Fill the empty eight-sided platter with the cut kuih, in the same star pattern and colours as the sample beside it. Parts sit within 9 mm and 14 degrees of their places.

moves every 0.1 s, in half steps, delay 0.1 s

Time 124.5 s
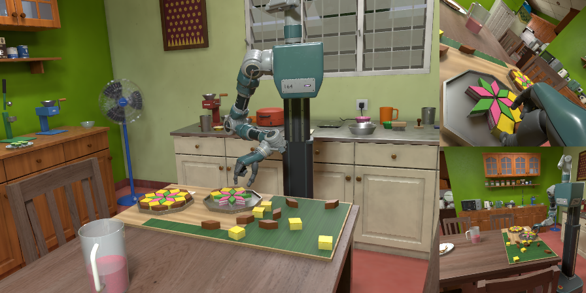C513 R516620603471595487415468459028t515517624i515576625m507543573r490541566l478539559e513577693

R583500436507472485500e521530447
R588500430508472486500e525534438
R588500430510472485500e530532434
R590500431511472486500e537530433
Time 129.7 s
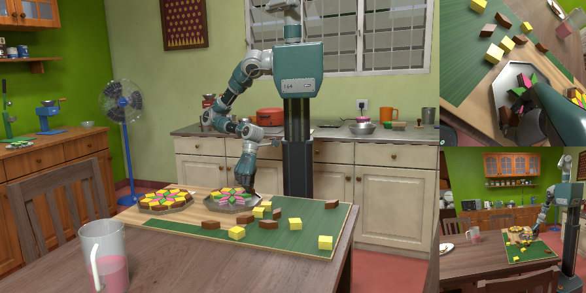C513 R520628605502598520458519411010t515530625i515566625m507543571r490540564l479539557e487566689

hold
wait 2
R503502499
Rt500501500i500499500
R501502498t500499500i500501500
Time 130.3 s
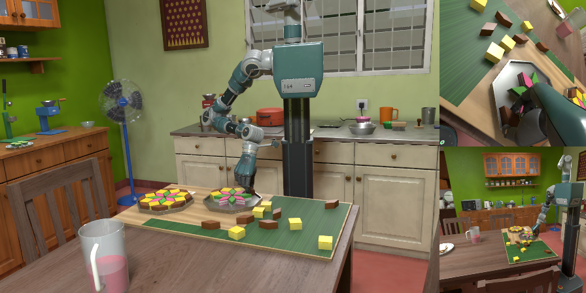C513 R520628605502598519458519411010t515530625i515566625m507543571r490540564l479539557e487566689

R501502498t500498500i500502500
R501500498t500498500i500502500
R503496499t500497500i500503500
R502480501t500493500i500506500
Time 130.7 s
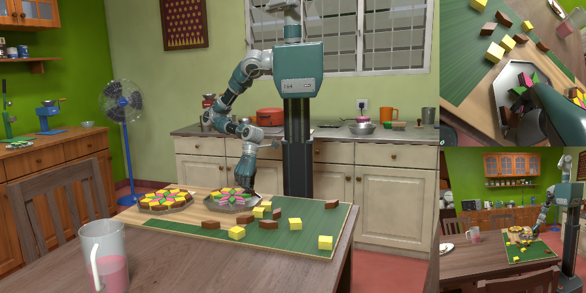C513 R520628605502598519458519411013t515528625i515568625m507543571r490540564l479539557e488566689

R503466499t500488500i500511500m500500502r500500501l500500501
R505460492499496502500t500486499i500513500r500500502
R511468479497492501500i500508500l500500502
R519482458496490500500t500494500m499500501
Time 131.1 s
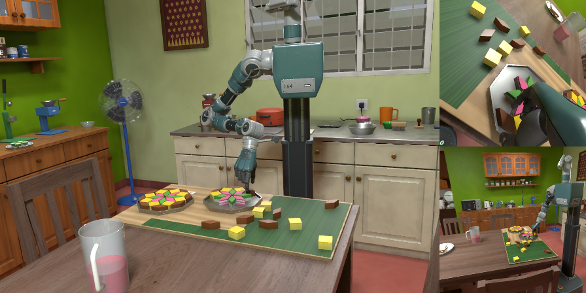C513 R521621603501598518460517410035t515513624i515582625m507543573r490540565l479539559e486566688

R527492439494488501500
R536498416494486501500
R541500401494486501500
R545500391493486500500
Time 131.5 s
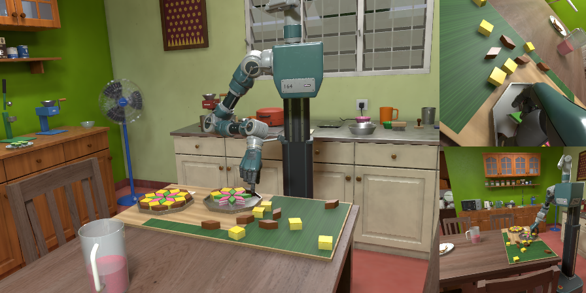C513 R527620588499599515468514406037t515511625i515582625m506543574r490540565l478539559e492575675

R545500391493486500500r500500501e532538404
R545500394493486500500e529530405
R545500394493486500500
R545500394492486497500
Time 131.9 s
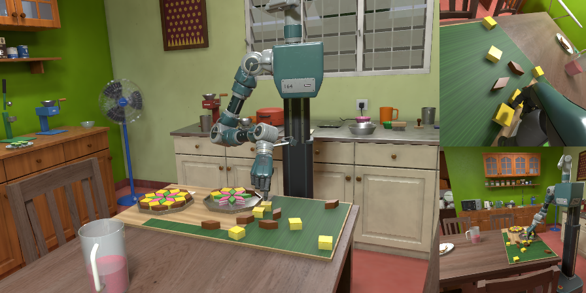C513 R535621569498599511476510403037t515511625i515582625m506543574r490540566l478539560e497581660

R545498394492486497500
R545498394491486499500
R544500396493488500500
R542506399493488500500
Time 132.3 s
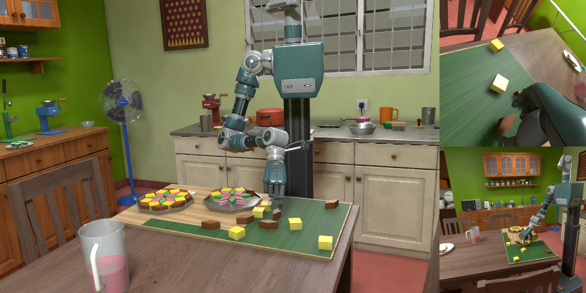C513 R544621544497600506487506401037t515511625i515582625m506543574r490540566l478539560e507584637

R540512407492486497500
R531514428492486497500
R521512452492488497500
R509508478494492499500
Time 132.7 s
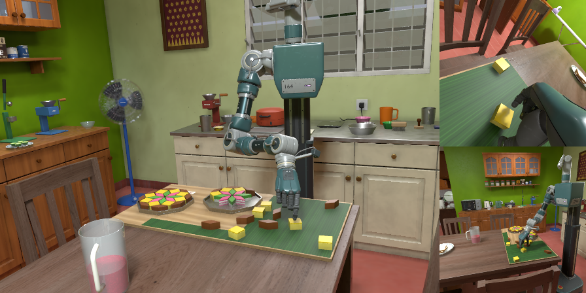C513 R550623528498600502496502400037t515511625i515582625m506543574r490540566l478539560e512582625

R506504494
hold
hold
hold
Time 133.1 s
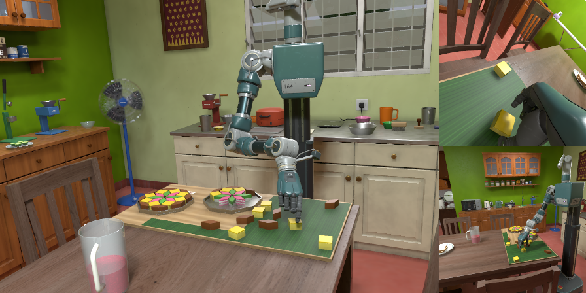C513 R551624527499600500498500400037t515511625i515582625m506543574r490540566l478539560e512582625

hold
R501498503
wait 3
R502514501t500502500i500497500
R502526501500498500500t500504500i500495500
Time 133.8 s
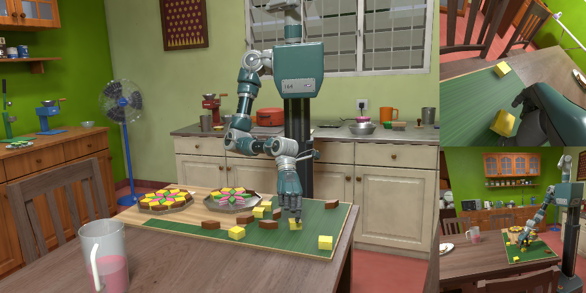C513 R551624528499600500497500400037t515511625i515582625m506543574r490540566l478539560e512582625

R502532504i500495500
R501524503t500504500i500495500
R501514503t500504500i500495500
Rt500504500i500495500
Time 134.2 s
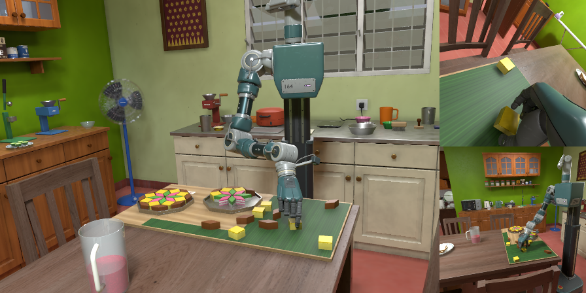C513 R551629528499600500498500400031t515514625i515577625m506543574r490540566l478539560e512583626

Rt500504500i500495500
Rt500505500i500495500
Rt500505500i500495500
Rt500505500i500495500
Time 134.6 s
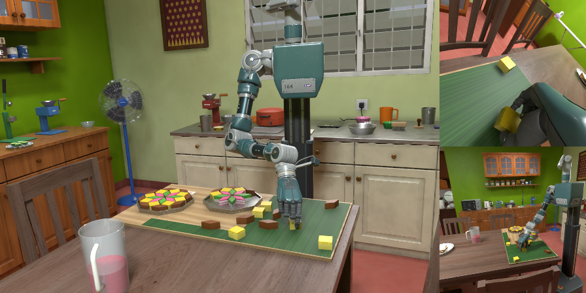C513 R551630528499600500498500400023t515519625i515571625m506543574r490540566l478539560e512583626

Rt500503499i500497499r500500499
R503496499m500500499r500500498l500500499
R503488499m500500498r500500497l500500498
R503478502500498500500
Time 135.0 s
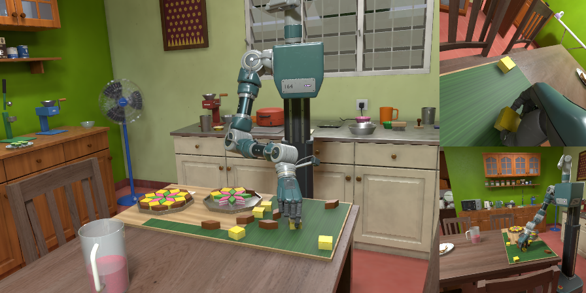C513 R551629528499600500498500400021t515521624i515570625m506543573r490540565l478539559e512583626

R498468511502490501500e475490494
R494460520506482501500
R485456535509472501500
R482458552511466502500m500500499l501500499
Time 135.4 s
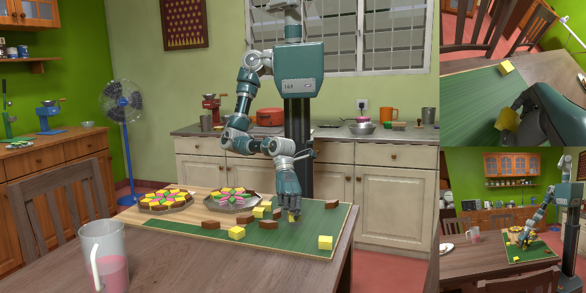C513 R550623530498600503506503400020t515521624i515570625m506543572r490540563l478539558e508581626

R472466572512462503500
R467474586512462503500
R465488594512462503500
R465496594512462503500
